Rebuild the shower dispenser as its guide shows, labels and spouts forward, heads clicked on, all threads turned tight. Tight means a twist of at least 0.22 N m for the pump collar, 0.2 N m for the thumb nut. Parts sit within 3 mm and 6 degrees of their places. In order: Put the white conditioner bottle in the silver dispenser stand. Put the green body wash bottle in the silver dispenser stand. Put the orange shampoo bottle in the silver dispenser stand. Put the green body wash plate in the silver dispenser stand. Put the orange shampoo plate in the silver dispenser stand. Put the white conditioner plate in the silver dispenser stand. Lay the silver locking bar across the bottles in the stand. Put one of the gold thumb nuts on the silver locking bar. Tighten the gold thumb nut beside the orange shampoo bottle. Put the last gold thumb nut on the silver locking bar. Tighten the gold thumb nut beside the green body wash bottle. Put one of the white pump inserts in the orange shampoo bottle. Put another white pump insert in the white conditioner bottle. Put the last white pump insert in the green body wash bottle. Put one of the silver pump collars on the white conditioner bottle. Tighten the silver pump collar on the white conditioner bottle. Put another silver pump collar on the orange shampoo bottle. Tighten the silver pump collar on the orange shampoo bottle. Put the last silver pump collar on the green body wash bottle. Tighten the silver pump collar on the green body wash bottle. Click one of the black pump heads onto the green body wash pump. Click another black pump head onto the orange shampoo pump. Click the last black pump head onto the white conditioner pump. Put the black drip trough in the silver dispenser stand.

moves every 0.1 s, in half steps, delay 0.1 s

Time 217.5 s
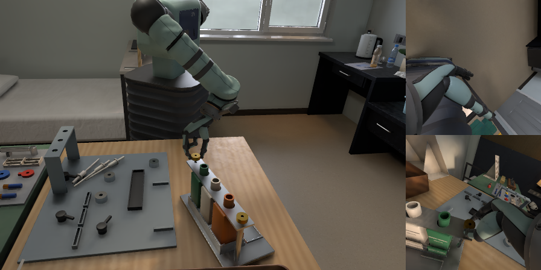C528 R500610420509590458403500478009t513524604i513555605m506537553e465524454 L527665627553510416483404478081t513510603i518411604m503410605e456586685

R501502502
R501500502
hold
R501498502
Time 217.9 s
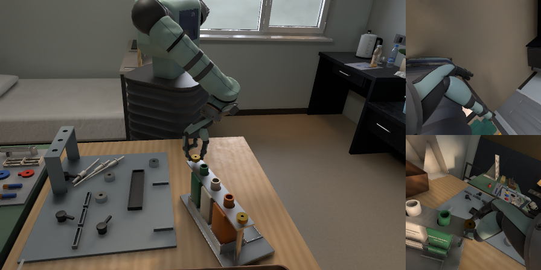C528 R500611420509590458403500477011t512523604i512556605m506537553e466524454 L527665627553510416483404478081t513510603i518411604m503410605e456586685

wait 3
Rt500509498i501491498
Rt499500500i500499500
Rt500499500i500501500
Rt500498500i500501500
Rt500498500i500502500
Rt500497500i500502500
Rt500496500i500504500
Rt500496500i500503500m500500501
Rm500500505
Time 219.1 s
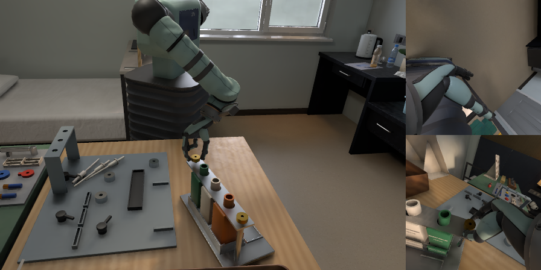C528 R500611420509590459403500477017t512519604i512560605m506537553e466524454 L527665627553510416483404478081t513510603i518411604m503410605e456586685

Ri500501500m500499506
Rt500498500m500499506
Ri500501500m500500505
hold
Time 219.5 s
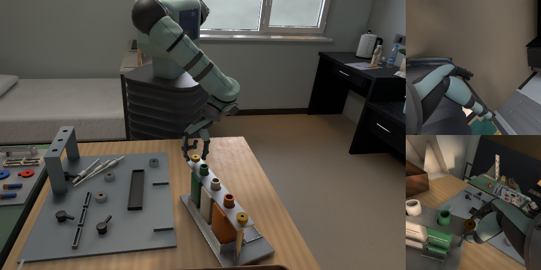C528 R500611420509590458403500477019t512517604i512561605m506536560e466524454 L527665627553510416483404478081t513510603i518411604m503410605e456586685

hold
R500490500
R500478500503500501500
R500476500509500504500
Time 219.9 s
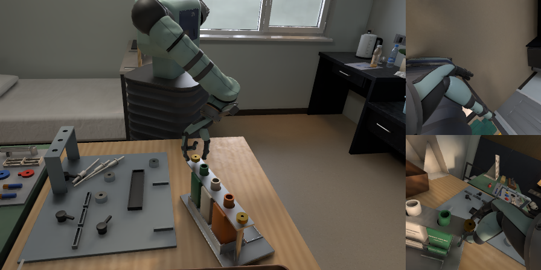C528 R500610419509591459403500477021t512516604i512562605m506536562e465523454 L527665627553510416483404478081t513510603i518411604m503410605e456586685

R500482500517500504500
R502484499522500505500
R502484496528500506500
R501486494530500507500
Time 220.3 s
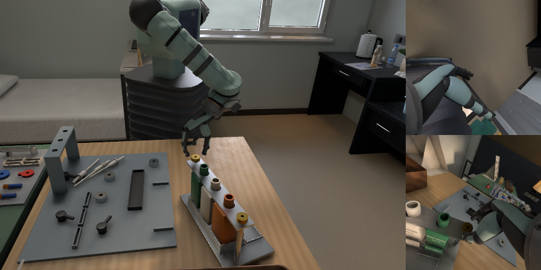C528 R500606420506596472403500477021t512516604i512562605m506536562e465522455 L527665627553510416483404478081t513510603i518411604m503410605e456586685

R500486496529500505500
R501488497525500506500
R502490499520500506500
R502490499517500504500
